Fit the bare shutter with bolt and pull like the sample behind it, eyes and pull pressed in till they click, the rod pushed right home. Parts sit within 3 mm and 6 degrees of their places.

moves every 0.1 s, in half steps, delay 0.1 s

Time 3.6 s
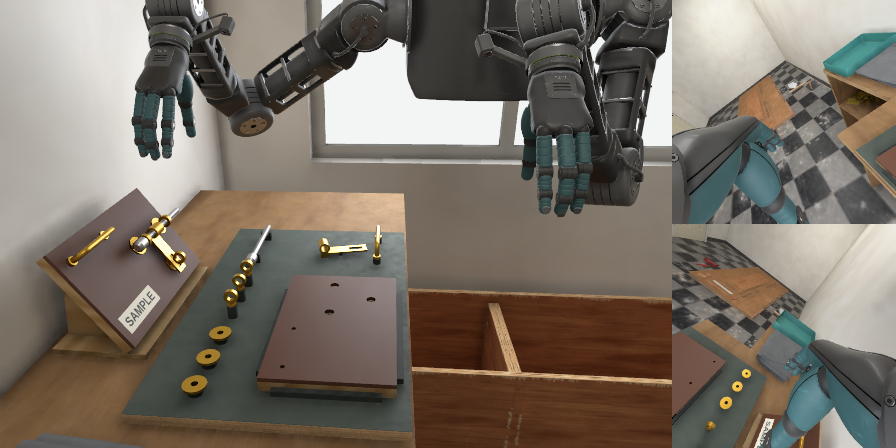C524 R438550447500600501491501400096t515488623i521606624m504606625r487607622e449557540 L563556404500600500509500600096t515512623i521394624m504394625r487393622e614574465

hold
Rm500498500
Ri498500500m500481499r500489501
Ri496500500m500456485r500458494
Ri495500500m502445462r502437467
Rm502460457r503450448
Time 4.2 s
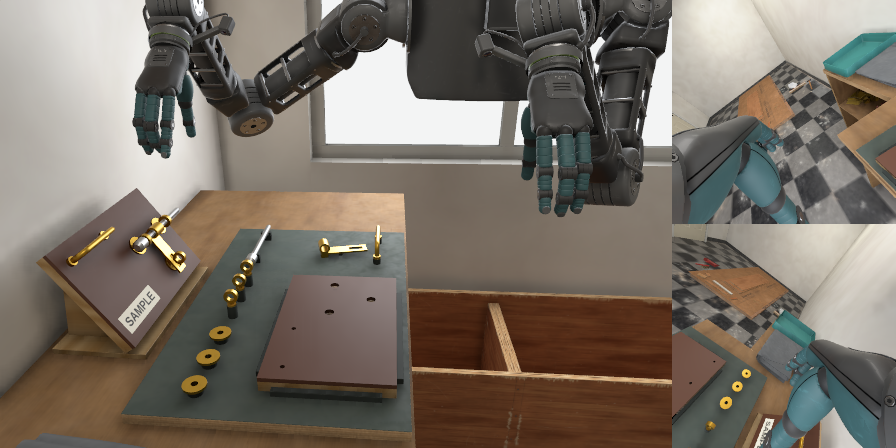C524 R438550447500600501491501400086t515488623i518605624m504571617r487576620e449557540 L563556404500600500509500600096t515512623i521394624m504394625r487393622e614574465

Ri498500500m502483470r502479458
Rr501497480
Rm500499494r500499493
Rm500500495r500500495
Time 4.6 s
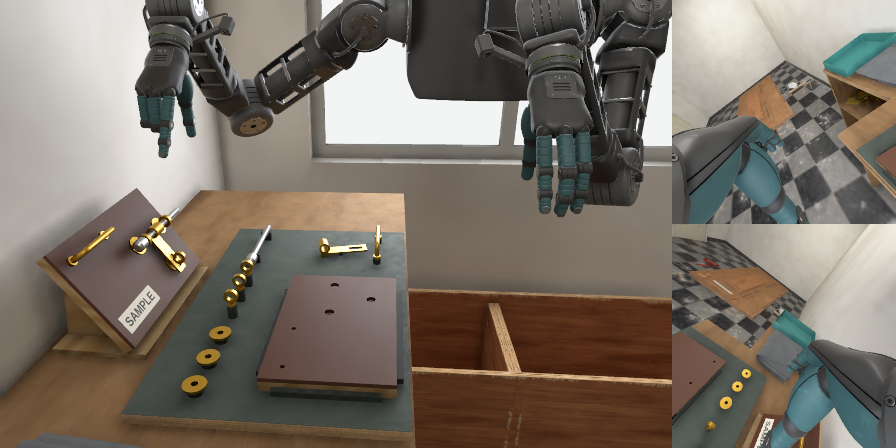C524 R438550447500600501491501400072t515488623i516605624m506543579r490540571e449557540 L563556404500600500509500600096t515512623i521394624m504394625r487393622e614574465

hold
R500502500e503498502 L500502500e502498504
Re506494506 Le505494508
Re509488508 Le509490512
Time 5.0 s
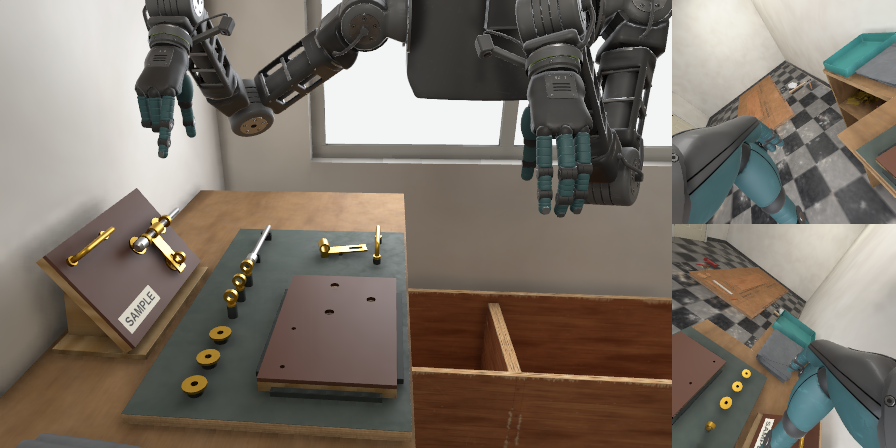C524 R438551447500600501491501400072t515488623i515606624m506543574r490540566e449557540 L563556404500600500509500600096t515512623i521394624m504394625r487393622e614574465

Re513486510 Le510486514
Re516482512 Le514482516
Re518480513 Le515480518
Re519476514 Le515478521
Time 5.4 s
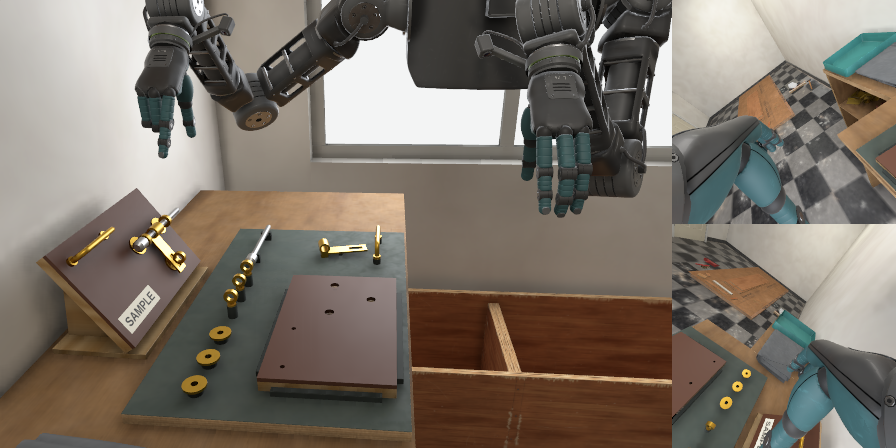C524 R438551447500600501491501400072t515488623i515606624m506543574r490540566e451554542 L563556404500600500509500600096t515512623i521394624m504394625r487393622e616571467

Re519474514 Le515476521
Re518472516 Le515474521
Re519472514 Le515474521
Re518470513 Le515472521
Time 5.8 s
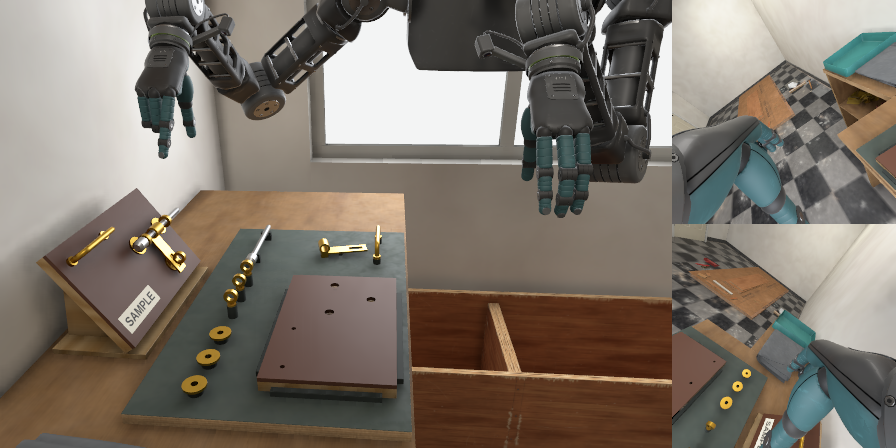C524 R438551447500600501491501400072t515488623i515606624m506543574r490540566e455549545 L563556404500600500509500600096t515512623i521394624m504394625r487393622e619566472

Re518470513 Le516470519
Re518468513 Le515470518
R500500500e517472510 Le513472517
Re514476508 Le509476515
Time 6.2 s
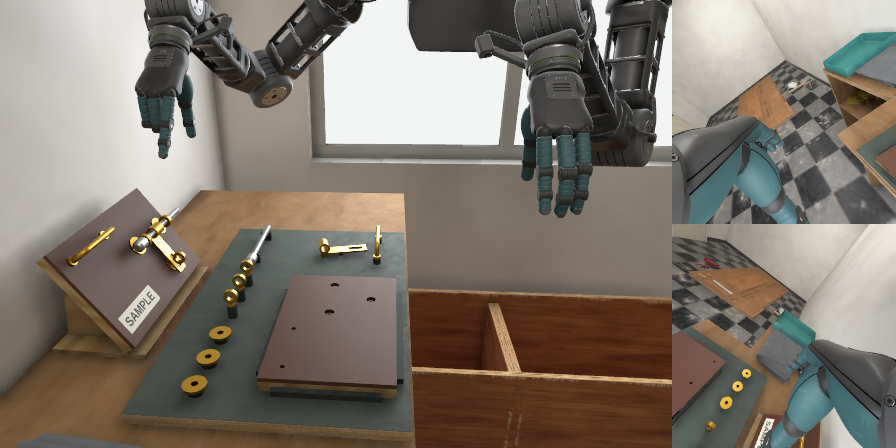C524 R438551447500600501491501400072t515488623i515606624m506543574r490540566e458543548 L563556404500600500509500600096t515512623i521394624m504394625r487393622e622560476

Re510480506 L500500500e507480511
R500498500e507484504 Le505484508
Re503490502 L500498500
hold
